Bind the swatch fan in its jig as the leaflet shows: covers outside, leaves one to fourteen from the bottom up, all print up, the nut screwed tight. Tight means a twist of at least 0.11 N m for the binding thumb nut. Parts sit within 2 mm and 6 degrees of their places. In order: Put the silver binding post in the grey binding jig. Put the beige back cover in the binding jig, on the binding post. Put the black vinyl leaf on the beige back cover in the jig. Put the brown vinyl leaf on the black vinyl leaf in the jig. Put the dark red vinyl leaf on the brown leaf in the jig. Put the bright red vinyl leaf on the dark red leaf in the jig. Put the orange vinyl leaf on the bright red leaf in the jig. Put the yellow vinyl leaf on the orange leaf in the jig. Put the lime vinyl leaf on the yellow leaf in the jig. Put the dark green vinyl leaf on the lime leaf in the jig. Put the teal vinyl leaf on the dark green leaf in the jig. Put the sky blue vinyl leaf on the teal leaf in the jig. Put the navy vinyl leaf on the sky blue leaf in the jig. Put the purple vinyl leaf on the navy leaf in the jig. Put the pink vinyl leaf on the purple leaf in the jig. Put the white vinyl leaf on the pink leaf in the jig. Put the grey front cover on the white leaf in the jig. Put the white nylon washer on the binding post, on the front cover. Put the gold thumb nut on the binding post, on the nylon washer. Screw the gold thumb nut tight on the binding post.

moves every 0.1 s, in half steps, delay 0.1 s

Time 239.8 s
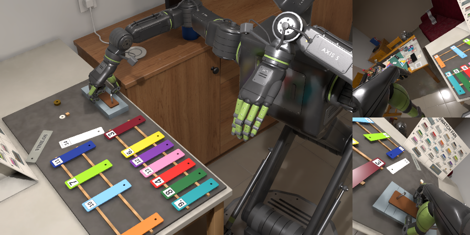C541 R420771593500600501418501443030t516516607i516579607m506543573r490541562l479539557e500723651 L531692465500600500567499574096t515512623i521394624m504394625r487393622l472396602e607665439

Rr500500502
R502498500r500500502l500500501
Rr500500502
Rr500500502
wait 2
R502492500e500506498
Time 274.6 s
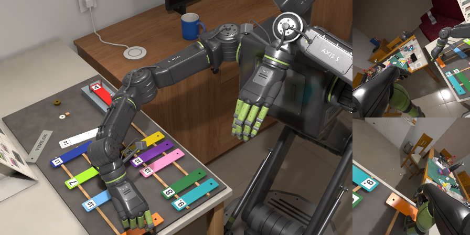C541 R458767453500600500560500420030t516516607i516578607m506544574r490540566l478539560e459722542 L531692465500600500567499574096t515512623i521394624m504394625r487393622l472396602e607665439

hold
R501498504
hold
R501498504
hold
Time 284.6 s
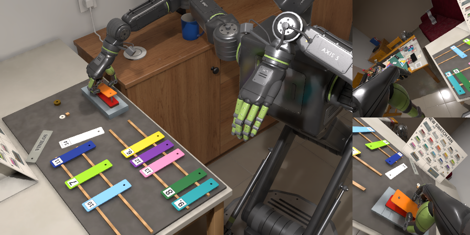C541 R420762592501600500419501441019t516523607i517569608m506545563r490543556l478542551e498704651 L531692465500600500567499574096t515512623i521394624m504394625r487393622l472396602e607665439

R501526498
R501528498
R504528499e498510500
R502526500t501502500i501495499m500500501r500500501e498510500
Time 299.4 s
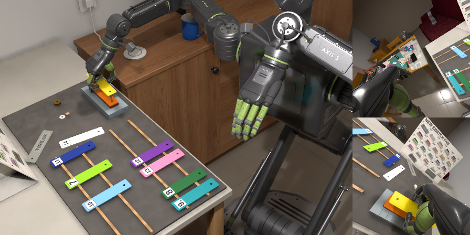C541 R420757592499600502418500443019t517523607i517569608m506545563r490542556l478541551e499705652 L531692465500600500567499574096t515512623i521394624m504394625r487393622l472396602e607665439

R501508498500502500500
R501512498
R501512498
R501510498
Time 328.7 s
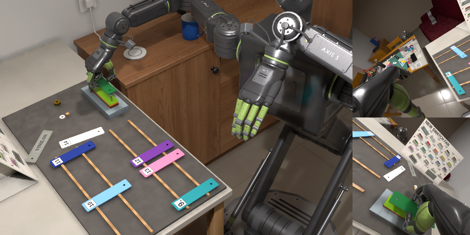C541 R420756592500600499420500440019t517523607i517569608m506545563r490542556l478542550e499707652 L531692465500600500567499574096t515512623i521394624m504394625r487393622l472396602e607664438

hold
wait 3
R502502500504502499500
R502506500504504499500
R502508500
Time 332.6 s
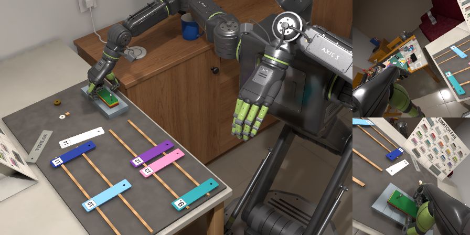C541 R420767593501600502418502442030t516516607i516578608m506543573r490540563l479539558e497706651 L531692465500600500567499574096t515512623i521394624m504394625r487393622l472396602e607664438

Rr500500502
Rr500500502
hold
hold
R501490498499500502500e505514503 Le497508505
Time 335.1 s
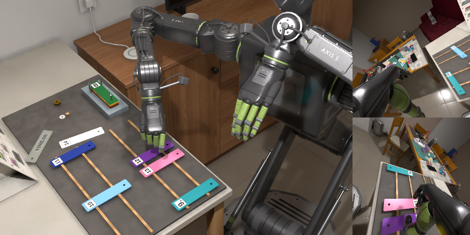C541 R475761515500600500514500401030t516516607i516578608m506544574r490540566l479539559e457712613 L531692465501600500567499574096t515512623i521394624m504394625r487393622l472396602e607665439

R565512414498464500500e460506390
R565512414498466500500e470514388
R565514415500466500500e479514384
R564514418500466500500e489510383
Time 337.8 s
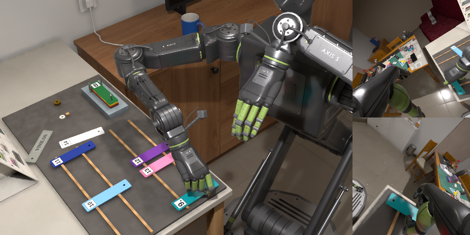C541 R498769483500600500558500419027t516518607i516576608m506544573r490540565l478539559e450718569 L531692465500600501567499574096t515512623i521394624m504394625r487393622l472396602e607665439

R501526504t500499500i500501500m500500501r500500502l500500501
R502520501r500500501
R502514501
R502510501
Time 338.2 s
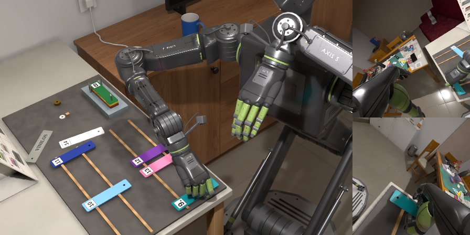C541 R499775483500600500559500420027t516518606i516576607m506544574r490540566l478539559e451721569 L531692465500600500567499574096t515512623i521394624m504394625r487393622l472396602e607665439

hold
hold
hold
Rt501505500i501495500
hold
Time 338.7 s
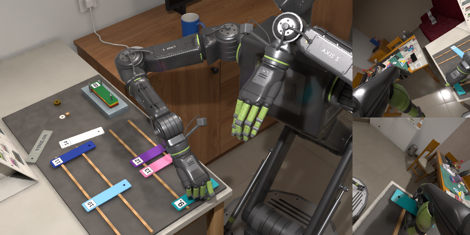C541 R499776483500600500559500419028t516518606i516577607m506544574r490540566l478539559e451721569 L531692465500600500567499574096t515512623i521394624m504394625r487393622l472396602e607665439

hold
Ri500495500
Rt500501500i500495500
Rt500499500i500495500
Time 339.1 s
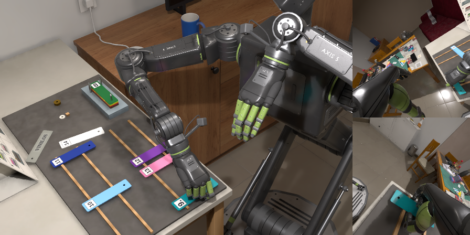C541 R499776483500600500559500419020t517522606i517571607m506544574r490540566l478539559e451721569 L531692465500600500567499574096t515512623i521394624m504394625r487393622l472396602e607665439

Rt499498500i500499500
Rt500501499i501498499m500500499r500500499l501500499
Rt500503499m500500497r500500497l501500497
Rt500504499i500496499
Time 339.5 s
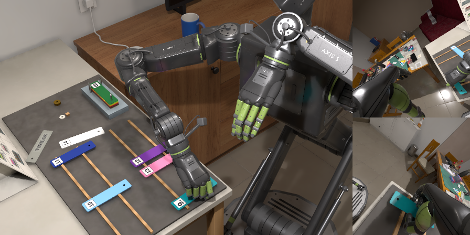C541 R499776483500600500559500419020t517521606i517568607m506544574r490540565l479539559e451721569 L531692465500600500567499574096t515512623i521394624m504394625r487393622l472396602e607665439

Rt500504499i500495498m500500497r500500497
Rt500504499i501493498m500500497r500500497l500500498
Rt500505498m500500497l500500498
Ri501492497m500500497r500500497l500501498
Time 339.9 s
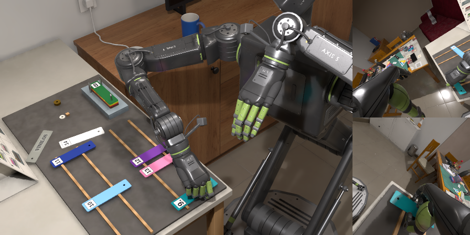C541 R499776483500600500559500420019t517523607i517569608m506544570r490540562l479539556e451721569 L531692465500600500567499574096t515512623i521394624m504394625r487393622l472396602e607665439

Rm500500497r500500497l501501498
hold
Rm500500497r500501498l500501498
R500496502
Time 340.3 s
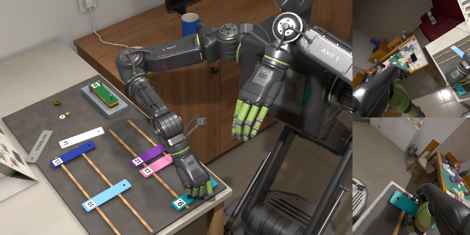C541 R499776483500600500559500419019t517523607i517569608m506544566r490540558l479541553e451721569 L531692465500600500567499574096t515512623i521394624m504394625r487393622l472396602e607665439

R500490502
R499478502m500501498r499501498l500501498
R496462509500502500500
R484454525500510500500
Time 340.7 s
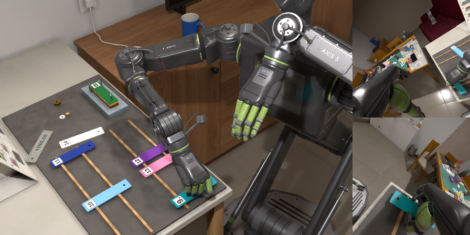C541 R498772484500600500559500419019t517523607i517569608m506545563r490542556l478542551e450719570 L531693465500600501567499574096t515512623i521394624m504394625r487393622l472396602e607665439

R468454545500518500500r500502499e494472559
R454458563500526500500e497468585
R447464575500532500500
R444466580502534500500
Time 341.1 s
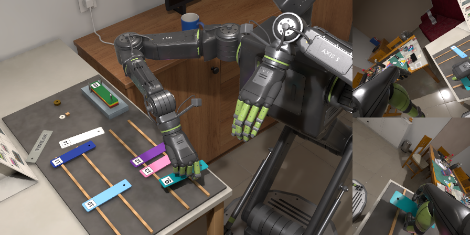C541 R490764495500600500546500411019t517523607i517569608m506545563r490543556l478542551e450715582 L531693465500600501567499574096t515512623i521394624m504394625r487393622l472396602e607665439

R442466581502532500500
R440468581502532500500
R442470581500534502500
R442474583500534502500
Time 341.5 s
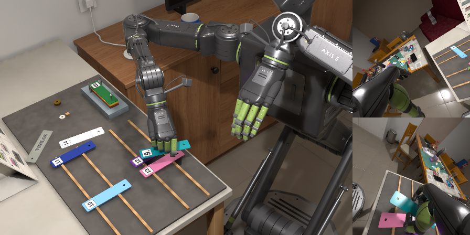C541 R476756515500600500519500402019t517523607i517569608m506545563r490543556l478542550e457711612 L531692465500600501567499574096t515512623i521394624m504394625r487393622l472396602e607666439

R440478583502534500500
R440486583502534500500
R440494583502534500500
R441498585502536501500
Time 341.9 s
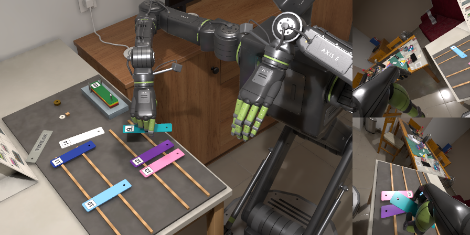C541 R464753531500600500496500400019t517523607i517569608m506545563r490543556l478542550e466710627 L531692465500600501567499574096t515512623i521394624m504394625r487393622l472396602e607666439

R439498585500536502500
R440498583500534500500e564500556
R440498583502534500500e557502546
R439498585502536501500e555502538
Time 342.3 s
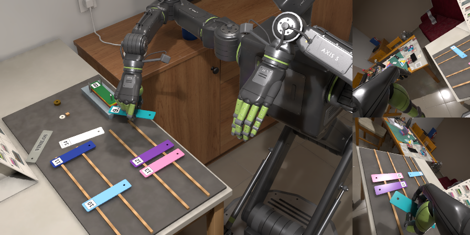C541 R450754550501600500469500405019t517523607i517569608m506545563r490543556l478542550e481709642 L531692465500600500567499574096t515512623i521394624m504394625r487393622l472396602e607666439

R439500584502536501500e550500533
R440500583500534500500e543502524
R440498583500534500500e538500519
R439500585502536501500e529502515
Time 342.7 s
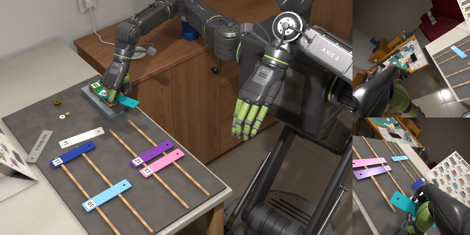C541 R437754569501600500445500416019t517523607i517569608m506545563r490543556l478542550e492710649 L531692465500600500567499574096t515512623i521394624m504394625r487393622l472396602e607665439

R439500584502536501500
R443500578500534502500
R451504568500528502500
R462506553502522501500
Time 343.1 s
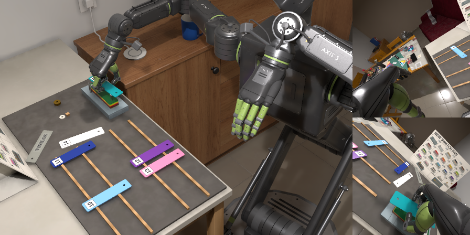C541 R423755588500600500424500435019t517523607i517569608m506545563r490543556l478542550e498709652 L531692465500600500567499574096t515512623i521394624m504394625r487393622l472396602e607665439

R479508530502514500500
R492506510
hold
R500498498500500502500
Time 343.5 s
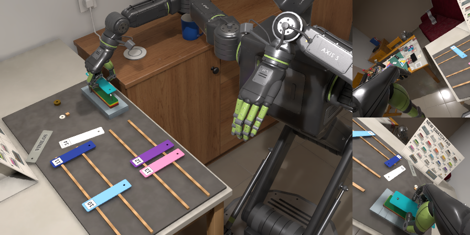C541 R419756593501600500420501440019t517523607i517569608m506545563r490543556l478542550e498709652 L531692465500600500567499574096t515512623i521394624m504394625r487393622l472396602e607665439

hold
R502498500
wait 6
R501496496
hold
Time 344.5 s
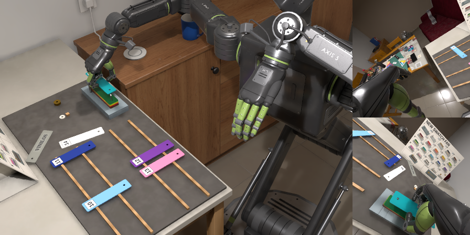C541 R419756593500600500420500440019t517523607i517569608m506545563r490543556l478542550e499709652 L531692465500600500567499574096t515512623i521394624m504394625r487393622l472396602e607665439

hold
hold
R505504495500502500500
R506508492500504500500
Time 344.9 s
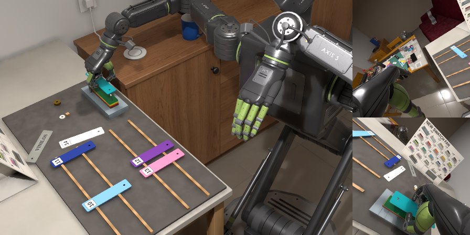C541 R420756592500600500420500440019t517523607i517569608m506545563r490543556l478542550e498709652 L531692465500600500567499574096t515512623i521394624m504394625r487393622l472396602e607665439

R504508493500504500500t498505498
R501508496
R501510498
R502512500
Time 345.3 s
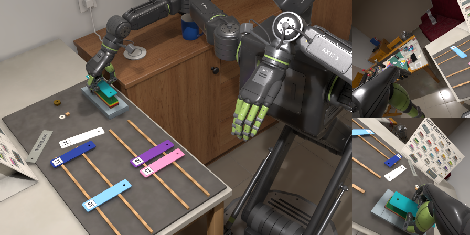C541 R420759591501600500419500442019t516523607i517569608m506545563r490543556l478542550e498709652 L531692465500600500567499574096t515512623i521394624m504394625r487393622l472396602e607665439

R502512500
R501510498
R502506500
R500508502
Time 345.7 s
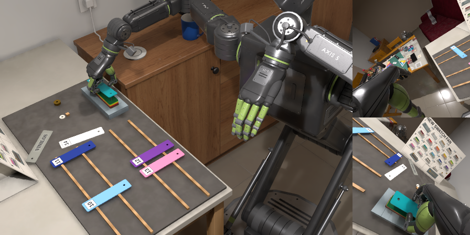C541 R420761591500600500419500442019t515523607i517569607m506545563r490543556l478542550e498708652 L532692465500600500567499574096t515512623i521394624m504394625r487393622l472396602e607665439

R500512500
R502518500
R502522500t500506497i501494500
R501518498t502505499i500496500e498510500
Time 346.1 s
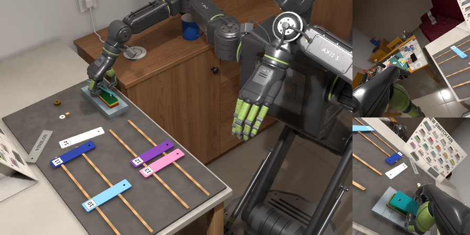C541 R420764592500600500419500442012t515526606i518562605m506545563r490543556l478542550e498708652 L531692465500600500567499574096t515512623i521394624m504394625r487393622l472396602e607665439

R503512497t502504499i500497500e498508499
R501506498t501497502i500498502m500499512r500497511l501497509
R501508498t501496502i500498502
R501508498i500497502r500498509
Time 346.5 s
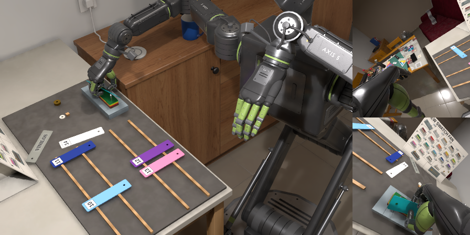C541 R420765592500600500419500442010t516526606i518559607m507543570r490540564l479539557e498709652 L532692465500600500567500574096t515512623i521394624m504394625r487393622l472396602e607665439

Ri500496501
Ri500495500
Ri501495500
Ri500499499
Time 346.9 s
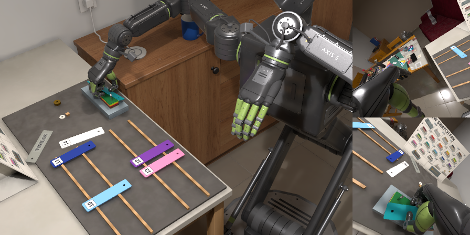C541 R420766591500600500419500442010t517524606i519554608m507544574r490540566l479539559e498709652 L532692466500600500567499574096t515512623i521394624m504394625r487393622l472396602e607665439

Rt500503499i500499498m500500499r500500499
Rt500504499i500498498m500500497r500500497l500500498
hold
Rm500500497r500500497l500500497
Rm500500497r500500497
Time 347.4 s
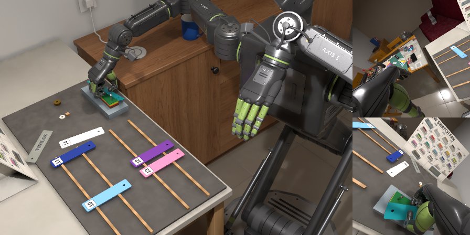C541 R420766592500600500419500442006t517527605i519553607m507544572r490540564l479539558e498709652 L532692466500600500567500574096t515512623i521394624m504394625r487393622l472396602e607665439

Rm500500497l501501498
Rm500500497r500501498l500501498
Rr500501498
hold
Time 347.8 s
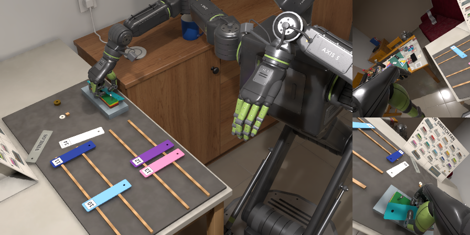C541 R420766591500600500419500442005t517528605i519553607m507544568r490541560l478540555e498709652 L532692466500600500567499574096t515512623i521394624m504394625r487393622l472396602e607665439

hold
hold
hold
hold
hold
hold
hold
hold
hold
hold
hold
hold
hold
hold
Ri500498499
hold
hold
hold
hold
hold
hold
Rt501500501
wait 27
Rt500500501
hold
hold
hold
Ri500499498
hold
Ri500499499
hold
hold
hold
hold
hold
hold
hold
hold
hold
hold
hold
hold
hold
hold
Rt501500500
hold
hold
hold
hold
hold
hold
hold
hold
hold
hold
hold
hold
Ri500500501
hold
hold
hold
hold
hold
hold
R501500496
hold
R504502493i500499499
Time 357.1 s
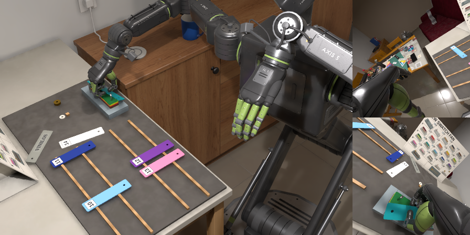C541 R420766591500600500419500442005t517528605i519552606m507544568r490541560l478540555e498709652 L532692466500600500567499574096t515512623i521394624m504394625r487393622l472396602e607665439

R506502490
R506500490t500501500
R503500489
R503500489
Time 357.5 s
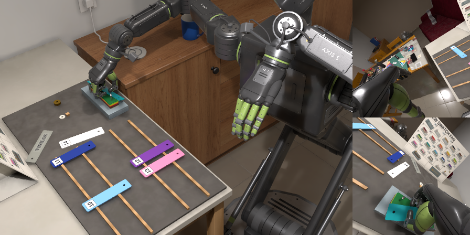C541 R421766590501600500419500442004t517528605i519552606m507544568r490541560l478540555e498709652 L532692466500600500567500574096t515512623i521394624m504394625r487393622l472396602e607665439

R505500488
R503500489
R502500491
hold
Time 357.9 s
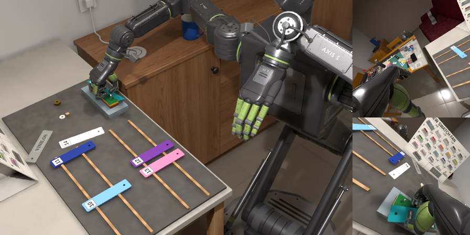C541 R422766589500600500419500442004t516529604i519552606m507544568r490541560l478540555e498709652 L532692466500600500567500574096t515512623i521394624m504394625r487393622l472396602e607665439

hold
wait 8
R498502499
R496500501
R492500502
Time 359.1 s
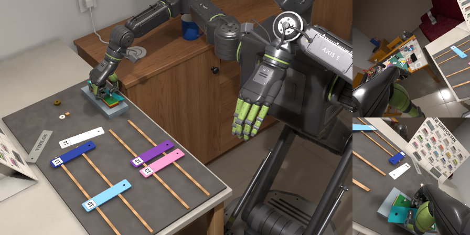C541 R422766589500600500419500442004t517529604i519552606m507544568r490541560l478540555e498709652 L532692466500600500567500574096t515512623i521394624m504394625r487393622l472396602e607665439

R489500505
R487500507
R487500507
R491502506
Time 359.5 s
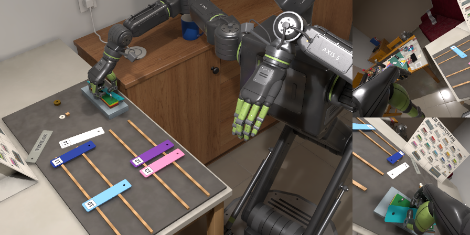C541 R420766590500600500419500442004t518529605i519552606m507544568r490541560l478540555e497709651 L532692465500600500567500574096t515512623i521394624m504394625r487393622l472396602e607665439

R495504503
R496504501t499500501
R496504499
hold
hold
